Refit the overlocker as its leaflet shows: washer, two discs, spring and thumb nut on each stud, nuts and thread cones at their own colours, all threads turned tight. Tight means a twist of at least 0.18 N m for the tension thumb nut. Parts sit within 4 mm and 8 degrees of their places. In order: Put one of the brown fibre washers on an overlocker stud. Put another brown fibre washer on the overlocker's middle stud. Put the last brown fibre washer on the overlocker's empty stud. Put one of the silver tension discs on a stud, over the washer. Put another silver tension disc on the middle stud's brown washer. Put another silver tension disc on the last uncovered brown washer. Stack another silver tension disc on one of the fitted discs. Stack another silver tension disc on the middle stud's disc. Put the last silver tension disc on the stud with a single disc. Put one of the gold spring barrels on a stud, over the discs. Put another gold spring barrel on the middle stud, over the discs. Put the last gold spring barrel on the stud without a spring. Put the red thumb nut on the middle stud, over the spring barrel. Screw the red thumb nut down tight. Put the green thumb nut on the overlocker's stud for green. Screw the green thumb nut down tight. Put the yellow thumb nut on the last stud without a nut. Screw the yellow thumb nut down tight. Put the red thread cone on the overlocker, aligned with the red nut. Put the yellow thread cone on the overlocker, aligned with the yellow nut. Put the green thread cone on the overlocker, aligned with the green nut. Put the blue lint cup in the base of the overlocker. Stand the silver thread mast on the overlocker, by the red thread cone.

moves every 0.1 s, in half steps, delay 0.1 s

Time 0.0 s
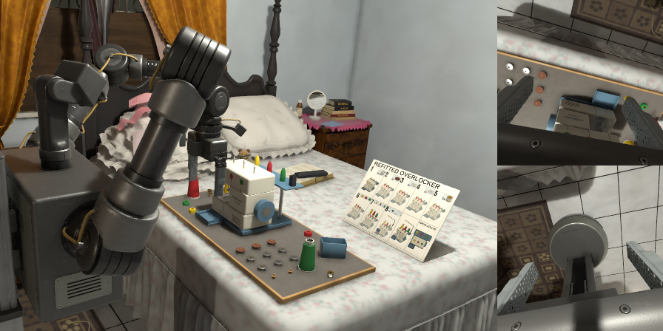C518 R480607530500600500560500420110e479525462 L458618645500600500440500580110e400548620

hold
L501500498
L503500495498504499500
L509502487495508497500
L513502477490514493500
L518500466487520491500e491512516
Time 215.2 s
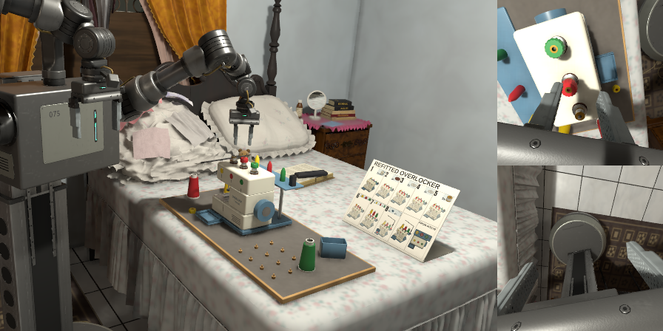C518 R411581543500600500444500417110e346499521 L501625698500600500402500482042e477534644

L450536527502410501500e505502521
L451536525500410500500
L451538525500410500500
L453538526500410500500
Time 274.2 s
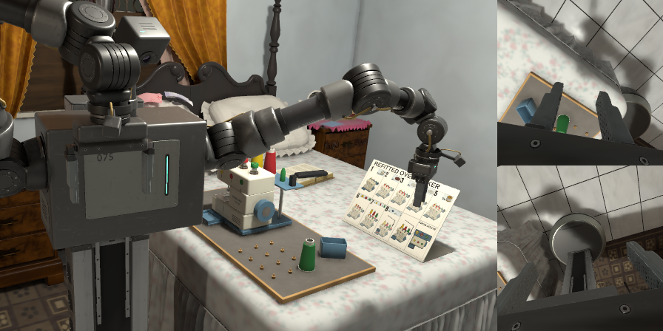C518 R447581443500600500414500449110e377498453 L631626577500600500448500414042e573543552

L499504504 B500500543
B500500553
R501502506 L497502508 B500500562
B500500570
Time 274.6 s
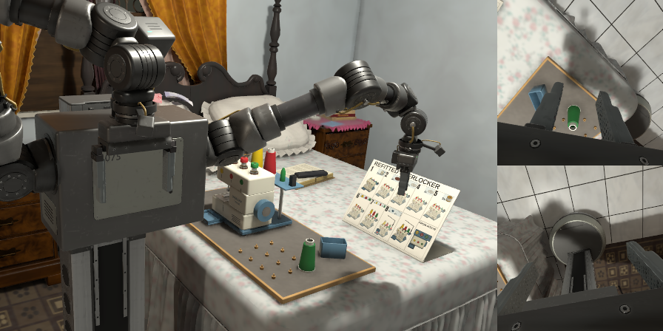C518 R461581447500600500422500437110e392498447 L623626607500600500461500408042e568543578

B500500575
L495502504 B500500577
B500500577
B500500576
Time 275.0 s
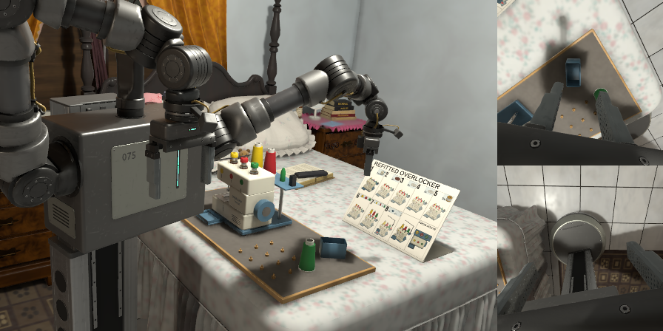C518 R480581459500600500438500422110e414499442 L602626651500600500483500401042e555543610

B500500572
B500500567
B500500560
L498500499 B500500550
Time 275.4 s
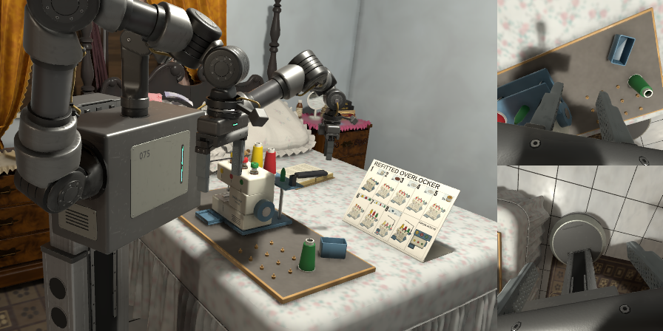C518 R495581472500600500456500410110e433498442 L574626686501600500504500400042e537543635

L499500497 B500500539
L501500496 B500500530
R497502498 B499500519
L498502499
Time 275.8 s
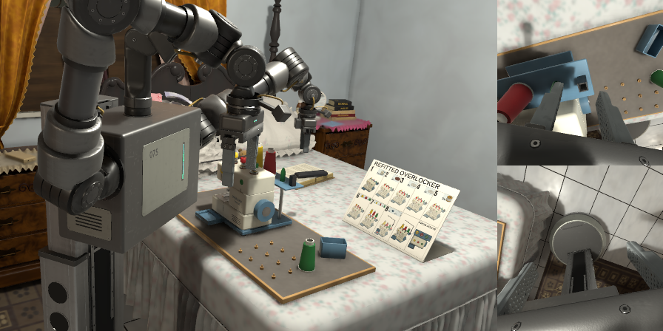C518 R502581480500600500466500406110e442498443 L558626701501600500514500401042e529543645

L498502499
L499500497
R497502498
hold
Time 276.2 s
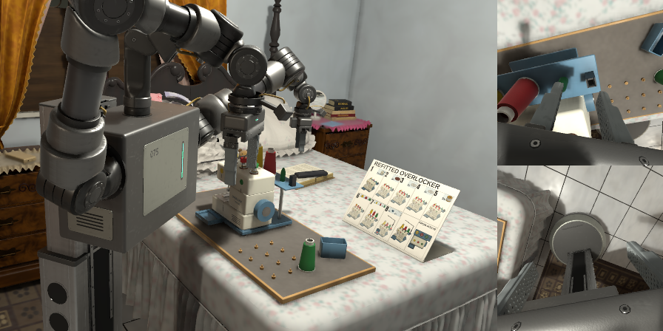C518 R502581481500600500466500406110e442498443 L557626701501600500515500401042e528543645

hold
hold
hold
hold
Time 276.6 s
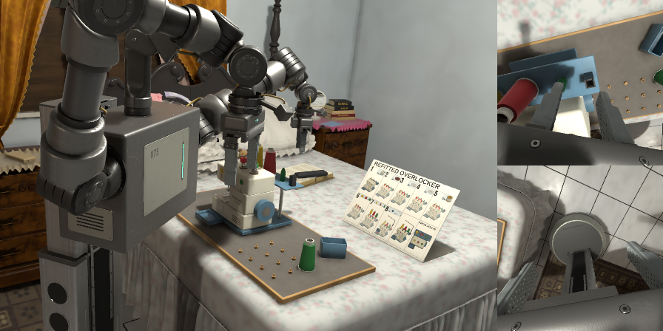C518 R502581480500600500466500406110e442499443 L558626701501600500515500401042e529543644

R497502501 L499514473
L501530445
L503544417500502500500
L504552406500504500500
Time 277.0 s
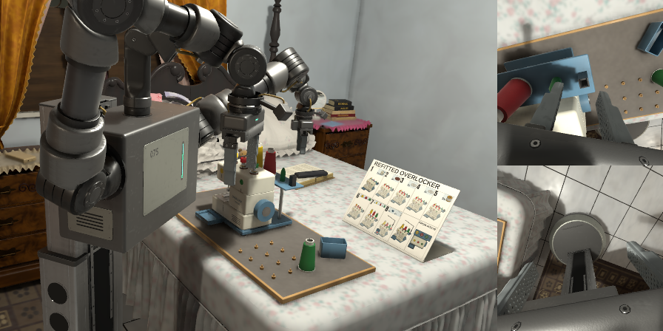C518 R501581480500600500466500406110e441498443 L558629696501600500515500401042e533543639

L505556397
L502556397
L502556397499502502500
L502556397
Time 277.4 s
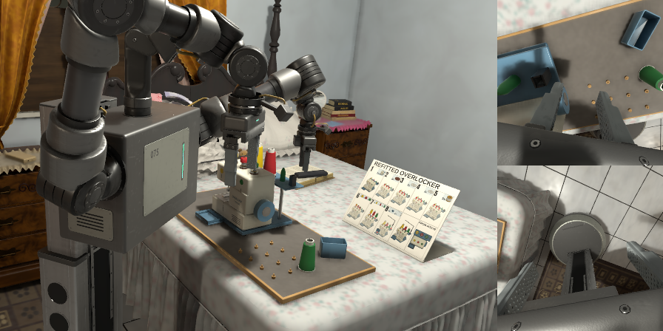C518 R502581480500600500466500406110e442498443 L560641674501600500513500401042e545547616

L505554397500504500500
L504554396e523526409
L504556396
L504556399497502501500
